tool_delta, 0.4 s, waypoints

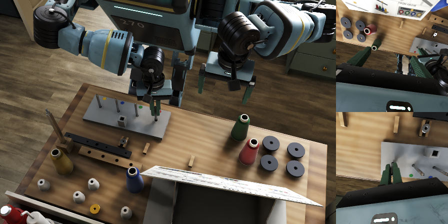R -42 879 631, 1 98 -18, -100 1 -3, 7. L 149 662 535, -2 100 0, -96 -2 28, 110. Base. Camera 966, 0 81 58, 100 0 0

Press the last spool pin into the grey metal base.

R497500514500500500493 B500500500
